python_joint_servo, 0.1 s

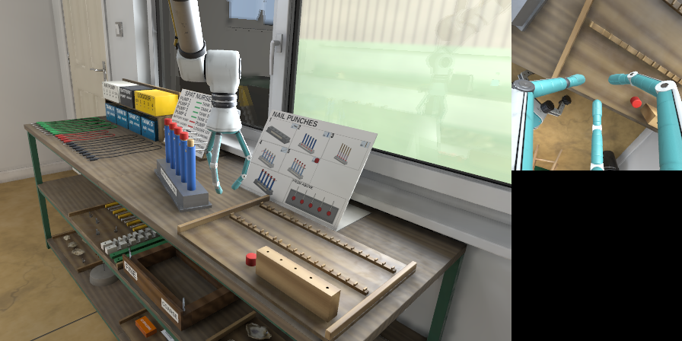R joints 48 120 -99 108 99 -41 135, 85 -727 148, -2 0 -100, -89 -46 2, 41, tips 0 -27 200, 23 14 199, -23 14 199. Torso joints 491. Base. Camera -775 -554 509, 90 -27 -34, -27 -96 4
arm.servo_j([0.830, 2.095, -1.720, 1.883, 1.719, -0.720, 2.364])
arm.gripper.move(0.041)
arm.move_thumb(0.000, -0.027, 0.200)
arm.move_index(0.023, 0.014, 0.199)
arm.move_middle(-0.023, 0.014, 0.199)
torso.move(0.491)
base.move(0.000, 0.000, 0.000)

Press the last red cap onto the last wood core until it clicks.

arm.servo_j([0.864, 2.083, -1.902, 1.795, 1.791, -0.586, 2.205])
arm.gripper.move(0.040)
arm.move_index(0.022, 0.014, 0.199)
